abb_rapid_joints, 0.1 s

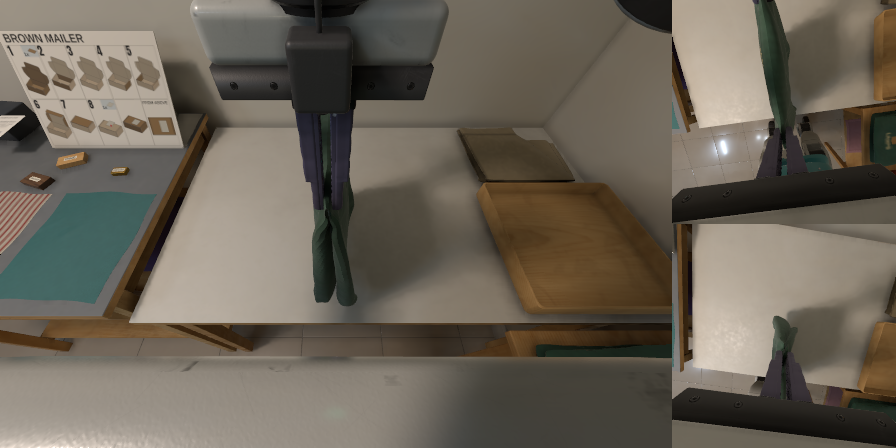R joints 114 -3 -98 46 -66 100 50, 535 10 1157, 0 0 -100, 0 -100 0, 8. L joints 113 15 -78 106 -63 100 96, 316 9 1156, 0 0 -100, 1 -100 0, 8. Torso joints 403. Base. Head 0 56. Camera 141 0 1360, 56 0 -83, 0 -100 0
T_ROB_R: MoveAbsJ [114.4,-3.2,-97.6,46.2,-66.1,100.3,49.9], vmax, fine, tool0;
T_ROB_R: g_MoveTo 8.0;
T_ROB_L: MoveAbsJ [113.5,14.9,-77.9,105.8,-63.0,100.4,96.2], vmax, fine, tool0;
T_ROB_L: g_MoveTo 7.9;
Set_torso [403.4];
Set_base [0.0,0.0,0.0];
Set_head [0.1,56.1];

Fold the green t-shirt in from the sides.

T_ROB_R: MoveAbsJ [114.4,-3.3,-97.6,46.2,-66.1,100.3,49.9], vmax, fine, tool0;
T_ROB_R: g_MoveTo 7.8;
T_ROB_L: MoveAbsJ [113.4,14.9,-77.9,105.9,-63.0,100.4,96.2], vmax, fine, tool0;
T_ROB_L: g_MoveTo 7.7;
Set_base [-0.1,0.0,0.0];
Set_head [0.2,56.0];
